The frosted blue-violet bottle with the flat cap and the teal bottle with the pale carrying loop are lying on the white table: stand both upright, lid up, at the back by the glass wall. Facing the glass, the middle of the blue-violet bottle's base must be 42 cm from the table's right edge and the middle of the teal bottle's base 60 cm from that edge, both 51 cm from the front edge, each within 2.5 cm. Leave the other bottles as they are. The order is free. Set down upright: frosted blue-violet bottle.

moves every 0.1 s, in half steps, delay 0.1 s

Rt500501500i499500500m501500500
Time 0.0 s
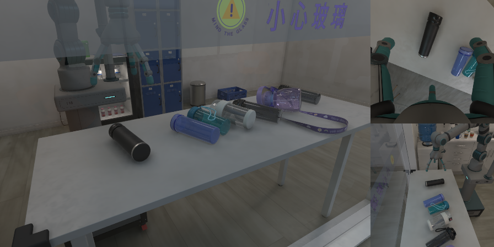C523 R448536442500600500588500547184t500394679i591553679m409553679e379439520

R507502501t500512500i490494500m510494500
R517504505
R532508510501498499500t500510499i491495499m509495499
R546512512503496497500t500507499i491495499m509495499
R556518513504494496500t500506500i490494500m510494500
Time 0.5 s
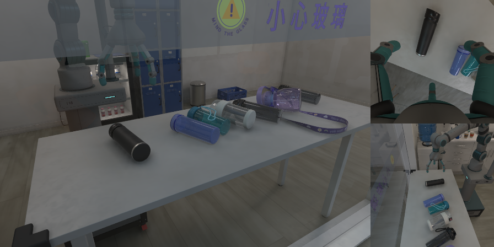C523 R453537443501600501588499548163t500408679i579546679m421546679e381440519

R563518514504492493500t500506500i490494500m510494500
R566520513505492491500t500507500i489494500m511494500
R566520513507492490500t500507500i490494500m510494500
R566520513507490490500t500508500i491495500m509495500
R564518512505488488500t500508500i496497500m504497500
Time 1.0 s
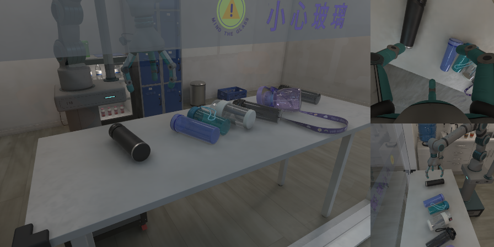C523 R471543447507600506584491554131t500419679i563536679m437536679e391444515

R564520512506488487500t500509500i497498500m503498500
R564522512508488488500t500504500i499500500m501500500
R562526512508488488500t500500501i494497500m506497500
R559526512509488487500t500503500i499500500m501500500
R557530511509488487500t500503500i497498500m503498500
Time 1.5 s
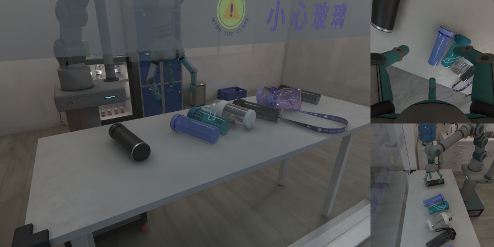C523 R489549451516598514575479563117t500427679i557533679m443533679e401451510

R554534511506488487500t500508499i492495499m508495499
R550538513506488487500t500502500i502501500m498501500
R549544514508488488500
R540550515507490490500
R530550514504494493500
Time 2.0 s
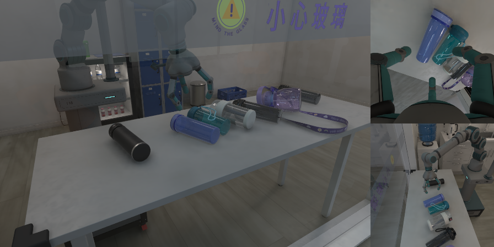C523 R504560455523594523565467569114t500432679i557533679m443533679e410460505

R519542512
R510534509
R503518505500500497500
R499508501
hold
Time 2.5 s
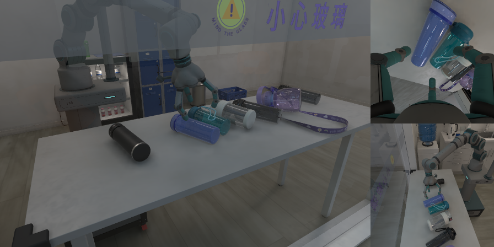C523 R508569458525593525562464570115t500432679i558534679m442534679e414464504

hold
R500502500
R501520501503500500500
R502540504
R503558511503498500500
R508562515
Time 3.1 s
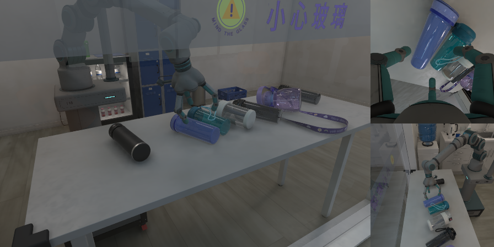C523 R508574458525593526562464569116t500432679i558534679m442534679e416466503

R506560514
R505550512
R505540512
R503530511
R503522508
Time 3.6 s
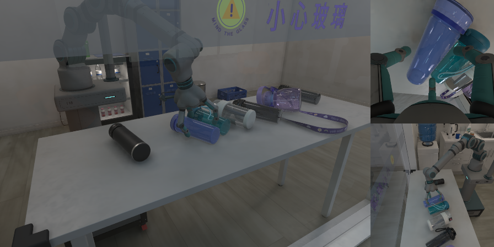C523 R510590462525593527562463570116t500432679i558534679m442534679e420473502

R502518504
R500512503
R500506503
hold
R500502500
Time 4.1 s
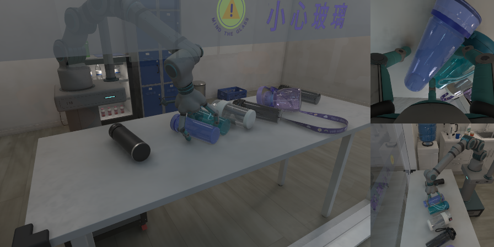C523 R511593463526593527561463570116t500432679i558534679m442534679e421474502

hold
hold
Rt500511500i494496500m506496500
hold
Rt500510500
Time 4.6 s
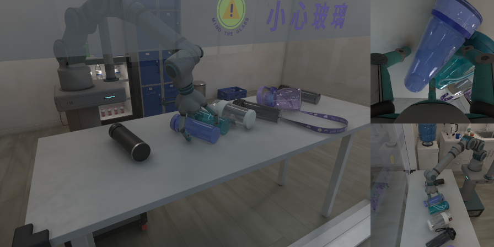C523 R511594463526593527561463570112t500435679i557533679m443533679e421474502

Rt500509500
Rt500509500m503498500
Ri498499500m504497500
Ri497497500m505495500
Ri496495500m505492499
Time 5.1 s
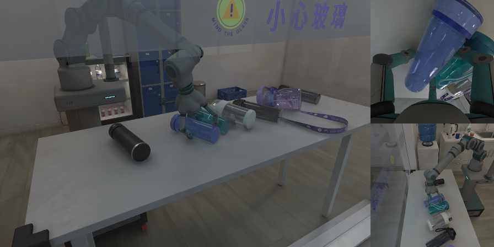C523 R511594463525593527561463570100t500445680i553532679m447532679e421474502

Ri496494500m504491499
Ri496493499m503491499
hold
hold
Rt500512498i503500500m499501500
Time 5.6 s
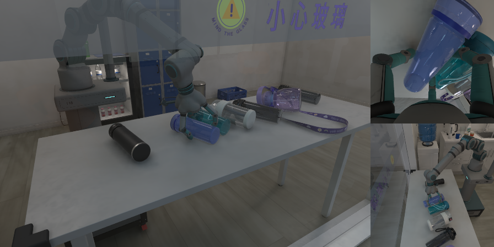C523 R511594463526593527561463570097t500443680i551530679m448530679e421474502

Rt500513498i504500500
Ri505500500m498501500
Ri504496500m497497500
Ri501493500m498494500
Ri498491499m500492500
